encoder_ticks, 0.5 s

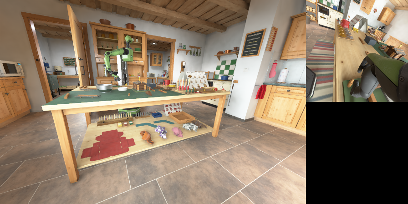R joints -59 62 74 32 60, 129 -497 834, 3 19 -98, 99 16 6, 14, tips 17 26 107, 17 67 107, 6 43 74, -10 40 66. Torso joints 832. Base. Camera 1346 -1952 988, -34 90 -27, 93 36 2
1373,2751,2886,2417,2729,14,17,26,107,17,67,107,6,43,74,-10,40,66,832,0,0,2048

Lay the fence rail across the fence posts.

1398,2744,2900,2390,2714,20,16,22,106,16,71,107,6,43,74,-10,40,66,832,0,0,2048
